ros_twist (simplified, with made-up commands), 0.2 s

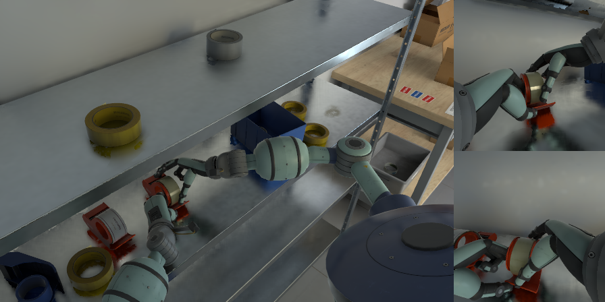R 687 -82 65, 25 60 -76, 96 -5 28, 96, tips 15 -9 124, 23 102 125, 6 103 125, -10 41 66. L 654 -52 34, 34 -63 -69, -87 7 -49, 15, tips 14 -26 124, 15 -68 125, 6 -45 63, -10 -43 56. Camera 3 425 887, 53 -57 -63, -72 -70 3

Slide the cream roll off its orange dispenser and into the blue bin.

right_twist: {linear: {x: 0.006, y: 0.009, z: -0.013}, angular: {x: 0.00, y: 0.00, z: 0.00}}
right_gripper: {position: 0.075}
right_thumb: {thumb_x: 0.000, thumb_y: -0.004, thumb_z: 0.001}
right_index: {index_x: -0.001, index_y: -0.038, index_z: 0.000}
right_middle: {middle_x: 0.000, middle_y: -0.035, middle_z: 0.000}
right_ring: {ring_x: 0.000, ring_y: 0.000, ring_z: 0.000}
left_twist: {linear: {x: 0.000, y: 0.000, z: 0.002}, angular: {x: 0.00, y: 0.00, z: 0.00}}
left_gripper: {position: 0.000}
left_thumb: {thumb_x: 0.000, thumb_y: 0.000, thumb_z: 0.000}
left_index: {index_x: 0.000, index_y: 0.000, index_z: 0.000}
left_middle: {middle_x: 0.000, middle_y: 0.000, middle_z: 0.000}
left_ring: {ring_x: 0.000, ring_y: 0.000, ring_z: 0.000}
